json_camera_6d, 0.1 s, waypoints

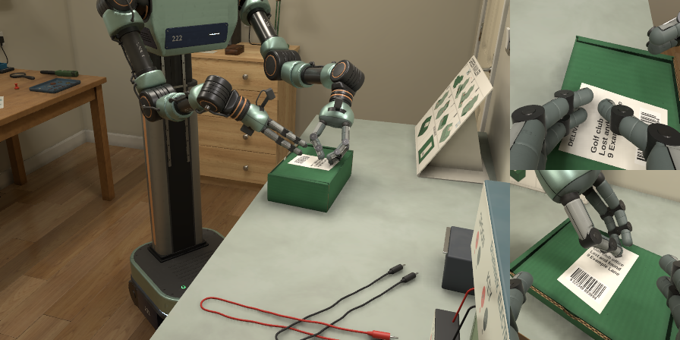R 98 -77 1326, 84 46 28, 14 30 -94, 124, tips 0 -71 146, 12 70 146, -12 70 146. L 182 -38 1314, -28 91 -31, -95 -22 23, 7, tips 0 11 145, 12 -10 147, -12 -15 149. Base. Camera 601, 0 -91 -41
{"right": {"position": [0.098, -0.077, 1.326], "rotation": [0.521, -0.832, -0.191, 0.141, 0.305, -0.942], "gripper": 0.124, "thumb": [0.000, -0.071, 0.146], "index": [0.012, 0.070, 0.146], "middle": [-0.012, 0.070, 0.146]}, "left": {"position": [0.182, -0.038, 1.314], "rotation": [-0.142, -0.357, -0.923, -0.948, -0.219, 0.230], "gripper": 0.007, "thumb": [0.000, 0.011, 0.145], "index": [0.012, -0.010, 0.147], "middle": [-0.012, -0.015, 0.149]}, "base": [0.000, 0.000, 0.000]}

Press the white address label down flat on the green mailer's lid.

{"right": {"position": [0.099, -0.077, 1.325], "rotation": [0.522, -0.828, -0.203, 0.135, 0.316, -0.939], "gripper": 0.124, "thumb": [0.000, -0.071, 0.145], "index": [0.012, 0.070, 0.146], "middle": [-0.012, 0.069, 0.146]}, "left": {"position": [0.202, -0.067, 1.356], "rotation": [-0.145, -0.357, -0.923, -0.947, -0.221, 0.234], "gripper": 0.015, "thumb": [0.000, 0.011, 0.145], "index": [0.012, -0.010, 0.147], "middle": [-0.012, -0.030, 0.151]}, "base": [0.000, 0.000, -0.001]}
